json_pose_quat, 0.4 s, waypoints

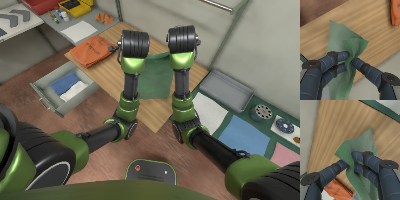R 615 -36 1240, 38 -1 -93, -93 0 -38, 2, tips 0 -9 143, 12 10 145, -12 10 145. L 560 159 1239, 34 14 -93, 85 38 37, 4, tips 0 12 143, 12 -9 144, -12 -9 144. Base. Head 8 60. Camera 100 10 1679, 49 7 -87, 14 -99 0
{"right": {"position": [0.615, -0.036, 1.240], "rotation": [0.135, -0.692, 0.695, -0.138], "gripper": 0.002, "thumb": [0.000, -0.009, 0.143], "index": [0.012, 0.010, 0.145], "middle": [-0.012, 0.010, 0.145]}, "left": {"position": [0.560, 0.159, 1.239], "rotation": [0.104, 0.536, 0.824, 0.156], "gripper": 0.004, "thumb": [0.000, 0.012, 0.143], "index": [0.012, -0.009, 0.144], "middle": [-0.012, -0.009, 0.144]}, "base": [0.000, 0.000, 0.000], "head": [0.139, 1.049]}

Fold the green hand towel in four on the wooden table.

{"right": {"position": [0.620, -0.035, 1.230], "rotation": [0.130, -0.696, 0.694, -0.128], "gripper": 0.000, "thumb": [0.000, 0.004, 0.137], "index": [0.012, 0.000, 0.141], "middle": [-0.012, -0.001, 0.141]}, "left": {"position": [0.565, 0.160, 1.230], "rotation": [0.097, 0.537, 0.825, 0.150], "gripper": 0.000, "thumb": [0.000, -0.002, 0.137], "index": [0.012, 0.000, 0.141], "middle": [-0.012, 0.000, 0.141]}, "head": [0.137, 1.049]}
